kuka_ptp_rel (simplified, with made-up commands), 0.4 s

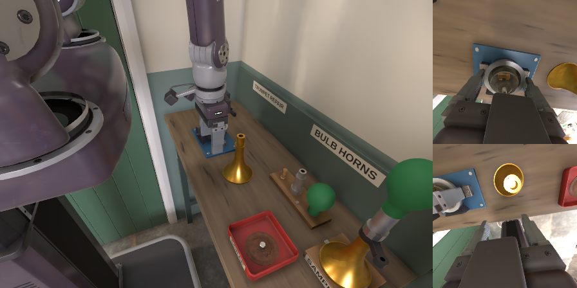R joints -36 35 31 106 0 6 36, 320 1 131, 0 0 -100, 1 -100 0, 72. L joints -6 46 35 95 6 3 0, 391 153 67, 1 -1 -100, -1 -100 1, 87. Torso joints 856. Base. Camera 168 -416 474, 29 72 -63, 93 -37 0

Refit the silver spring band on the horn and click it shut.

R: PTP_REL {A1 0.06, A2 0.11, A3 -0.08, A4 -0.16, A5 0.13, A6 0.18, A7 -0.19}
L: PTP_REL {A1 0.14, A2 1.30, A3 0.12, A4 -1.35, A5 0.45, A6 -0.03, A7 -0.59}
L: GRIP(76.0)
